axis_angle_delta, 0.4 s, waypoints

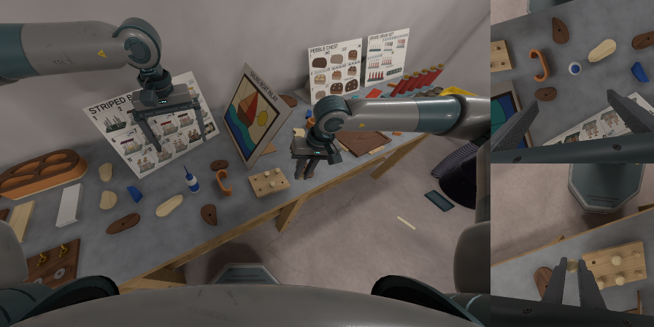R 463 -203 87, 0 0 -100, 4 100 0, 20. L 504 201 216, -1 0 -100, -34 94 0, 128. Base. Head 0 52. Camera 131 0 580, 62 0 -79, 0 -100 0

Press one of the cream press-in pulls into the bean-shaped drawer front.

right position: 3.5 -5.4 0.1; rotation: 0.00 0.00 -1.00 41.5; gripper: 0.0
left position: 0.0 0.0 0.0
base: 0.0 0.0 0.0
